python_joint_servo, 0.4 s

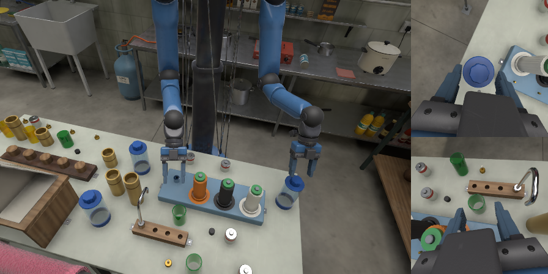R joints -3 -1 99 -5 -53 7, 591 -207 193, 71 -4 -70, -5 -100 0, 54. L joints 9 15 92 5 -82 -13, 612 275 217, 42 -3 -91, -8 -100 0, 62. Torso joints 841. Base. Camera 1099 -192 925, -70 12 -70, 12 99 6
right.servo_j([-0.047, -0.010, 1.726, -0.087, -0.930, 0.122])
right.gripper.move(0.054)
left.servo_j([0.151, 0.260, 1.603, 0.096, -1.440, -0.228])
left.gripper.move(0.062)
torso.move(0.841)
base.move(0.000, 0.000, 0.000)

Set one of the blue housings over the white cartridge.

right.servo_j([-0.048, -0.010, 1.726, -0.090, -0.931, 0.124])
left.servo_j([0.148, 0.256, 1.583, 0.095, -1.415, -0.228])
